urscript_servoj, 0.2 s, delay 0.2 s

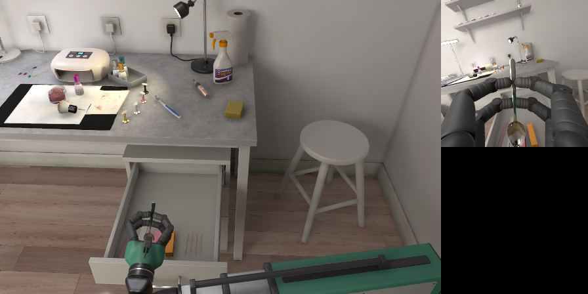R joints -21 81 73 -97 -101 -169, 685 -19 311, 16 -98 11, -96 -19 -21, 3, tips 18 -11 130, 18 8 130, -18 6 129, -18 -6 129. Torso joints 443. Camera 379 615 1090, 15 -76 -63, -98 -20 1
servoj([-0.3579, 0.081, 0.073, -1.6866, -1.7608, -2.9509])
rq_move(249)
set_thumb([0.018, -0.011, 0.130])
set_index([0.018, 0.008, 0.130])
set_middle([-0.018, 0.006, 0.129])
set_ring([-0.018, -0.006, 0.129])
set_torso([0.443])

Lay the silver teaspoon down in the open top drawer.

servoj([-0.3432, 0.082, 0.074, -1.6715, -1.7637, -2.9494])
rq_move(254)
set_thumb([0.019, -0.004, 0.125])
set_index([0.016, -0.002, 0.124])
set_middle([-0.018, 0.000, 0.126])
set_ring([-0.018, 0.001, 0.125])
